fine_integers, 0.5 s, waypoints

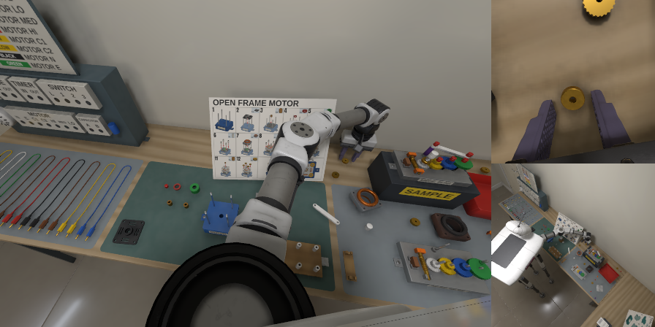R 706 -496 27, -1 0 -100, 39 92 -1, 38. Base. Head -9 52. Camera 244 -11 665, 61 -9 -79, -15 -99 0
70560,-49622,2691,-6206,-30707,75,3819,0,0,0,-1495,9091

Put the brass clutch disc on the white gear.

70544,-49554,1414,-6140,-30726,88,3819,5,-3,-1,-1509,9091
